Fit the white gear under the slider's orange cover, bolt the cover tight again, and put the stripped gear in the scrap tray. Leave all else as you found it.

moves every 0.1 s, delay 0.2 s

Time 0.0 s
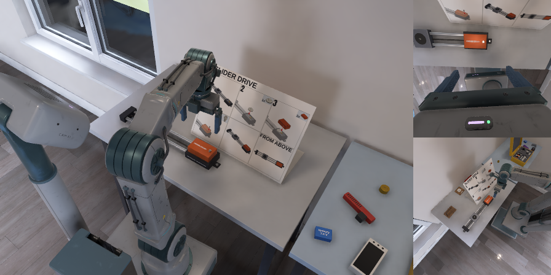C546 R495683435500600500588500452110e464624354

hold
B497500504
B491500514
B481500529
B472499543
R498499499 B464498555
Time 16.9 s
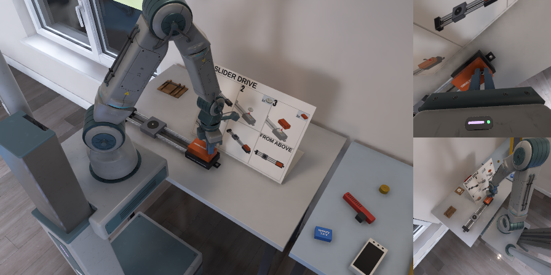C546 R503726446500600500543500410008e477586427

R499499500500446500500
R499499500500446500500
R499499500500445500500
R499499500500445500500e509506477
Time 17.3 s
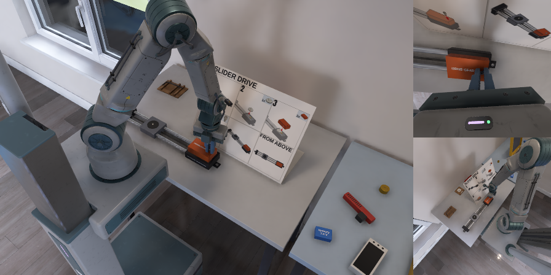C546 R503726446500600500591500460008e479587420

R499499500500445500500
R499499500500445500500
R500499500500446500500
R500499500500446500500
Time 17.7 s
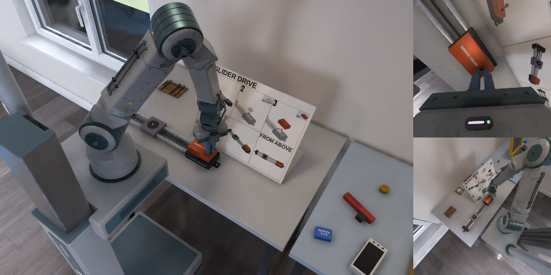C546 R503726446500600500587500549008e483589412

R500499500500445500500
R500499500500445500500e507511476
R500499500501449500500
R500499501501468500500
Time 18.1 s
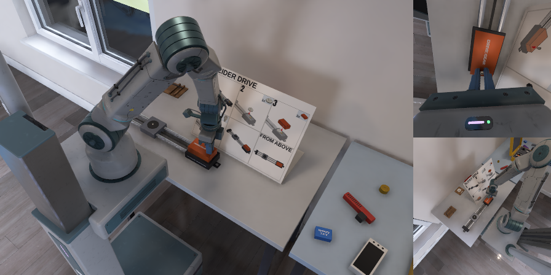C546 R503726446500600500534500594008e486592403

hold
R500499501500498500500
hold
hold
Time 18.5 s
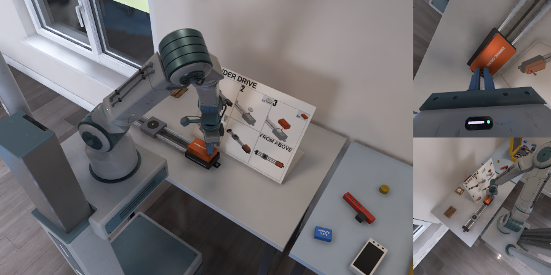C546 R503726446500600500486500599008e488596397

R500499500500501500510
R500499500500500500508
R500499500500504500500
R500500500500525500500
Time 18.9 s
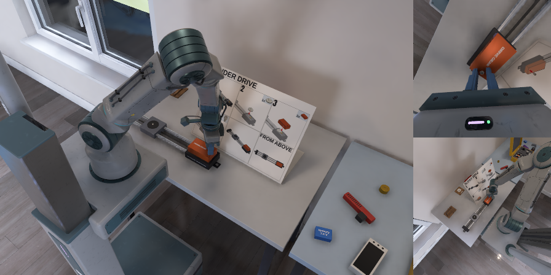C546 R503726446500600500486500599019e488596397

R499500500500548500500
R499500500500558500500e493489520
R500500500500560500500
R500500500500560500500
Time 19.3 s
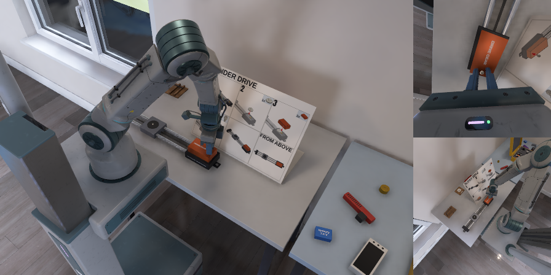C546 R503726446500600500532500595016e486593402

R500500500500560500500
R500500500500561500500
R500500499500561501500
R500500500500560501500
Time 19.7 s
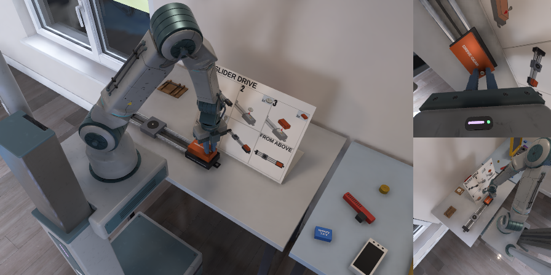C546 R503726446500600500594500534016e483589411

R500500500500560500500
R500500500499560500500e493497517
R500500500500560500500
R500500500500560500500
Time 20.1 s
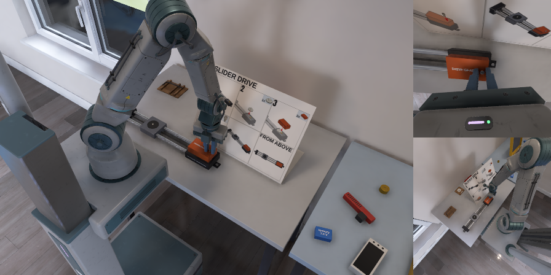C546 R503726446500600500585500447016e480587420

R500499500500560501500
R500500500500560501500
R500500499500560500500
R500500500500559500500
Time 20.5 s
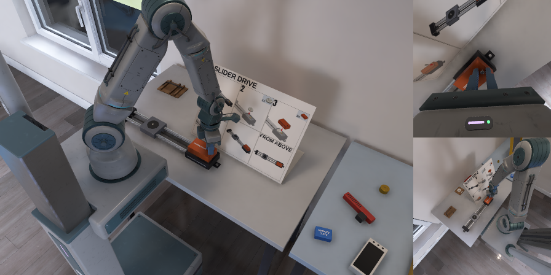C546 R503726446500600500523500403016e477586427

R500500500500559500500
R500500500500560500500
R500500500500560500500
R500500500500560500500
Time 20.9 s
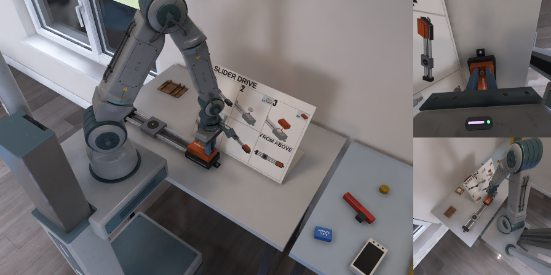C546 R503726446500600500430500429016e474585434

R500500500500560500500e495501515
R500500500500560500500
R500500500500559500500
R500500500499559500500
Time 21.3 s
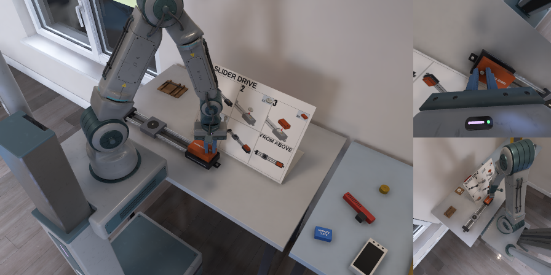C546 R503726446500600501401500510016e471586441

R500500500499556500484e493503517
R500500500500535500500
R500499500500513500500
hold
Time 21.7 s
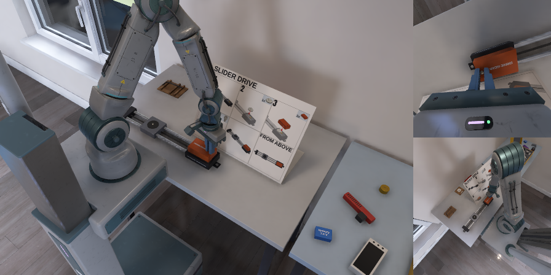C546 R503726446500600500435500576009e468587449

R500499500500495500500
R500499500500474500500
R500499500500452500500
R500499500500442500500
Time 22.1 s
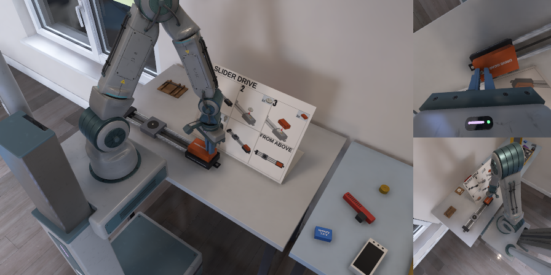C546 R503726446500600500439500579009e468587449

R500499500500440500500
R500499500501440500500
R500499500500440501500
R500499500500440501500
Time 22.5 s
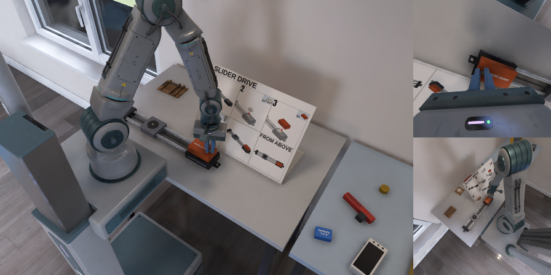C546 R503726446501600500400501506009e470586443

R500499500500440500500
R500499500500440500500
R500499500500440500500
R500499500500440500500e508500480
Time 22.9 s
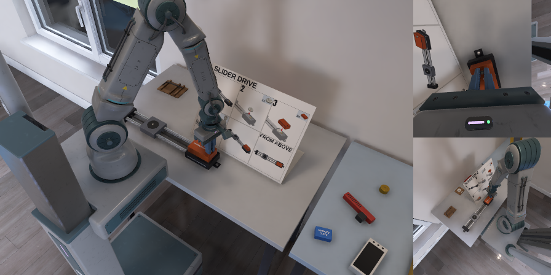C546 R503726446500600500426500433009e473585436

R500499500500440500500
R499499500500441500500
R499499500500441500500
R499499500500440500500
